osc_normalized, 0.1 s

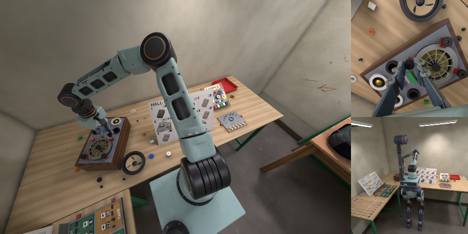R 436 312 981, 0 -1 -100, -78 63 0, 23. Base. Head -24 52. Camera -11 105 1548, 56 -25 -79, -41 -91 0

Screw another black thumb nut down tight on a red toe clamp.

[0.004, 0.009, -0.034, -0.003, 0.000, 0.063, 0.81, 0.000, 0.000, 0.000, 0.000, 0.000]
